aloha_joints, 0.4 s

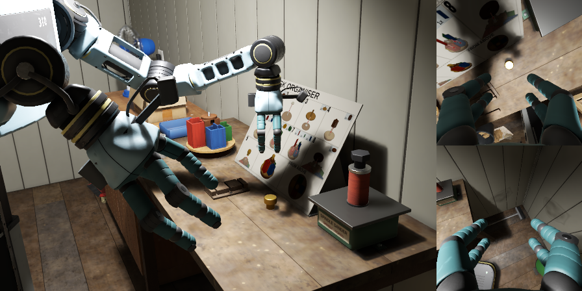R joints -16 61 29 132 62 -74 108, 471 -358 329, 68 10 -73, 15 -99 0, 69, tips 19 -42 131, 19 43 131, -19 42 131, -19 -42 131. L joints 42 25 -25 80 37 -110 110, 543 260 183, 0 0 -100, 1 -100 0, 57, tips 18 36 131, 19 -37 131, -19 -37 131, -19 37 131. Torso joints 851. Base. Camera 559 -804 567, -13 93 -34, 99 11 -5
[0.733, 0.437, -0.440, 1.403, 0.653, -1.926, 1.921, 0.51, 0.018, 0.036, 0.131, 0.019, -0.037, 0.131, -0.019, -0.037, 0.131, -0.019, 0.037, 0.131, -0.285, 1.065, 0.505, 2.305, 1.075, -1.295, 1.880, 0.62, 0.019, -0.042, 0.131, 0.019, 0.043, 0.131, -0.019, 0.042, 0.131, -0.019, -0.042, 0.131, 0.851, 0.000, 0.000, 0.000]

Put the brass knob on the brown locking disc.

[0.619, 0.405, -0.490, 1.243, 0.592, -1.668, 1.863, 0.49, 0.018, 0.035, 0.131, 0.019, -0.036, 0.131, -0.019, -0.036, 0.131, -0.019, 0.036, 0.131, -0.285, 1.065, 0.505, 2.305, 1.075, -1.294, 1.879, 0.62, 0.019, -0.043, 0.131, 0.019, 0.042, 0.131, -0.019, 0.043, 0.131, -0.019, -0.043, 0.131, 0.852, 0.000, 0.000, 0.000]
